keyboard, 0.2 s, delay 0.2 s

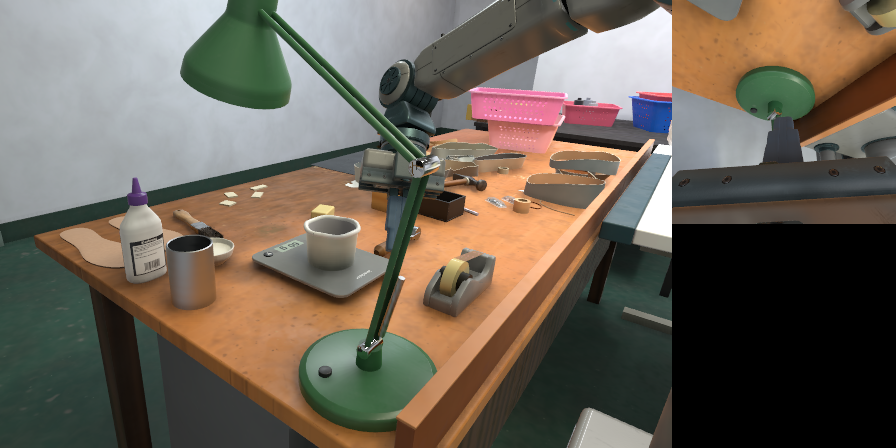R 87 237 553, -9 84 -53, 100 9 -3, 0. Camera 373, 1 36 93, 100 -4 0

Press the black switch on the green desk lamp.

> a27 f15 s23 k2 q6 j2
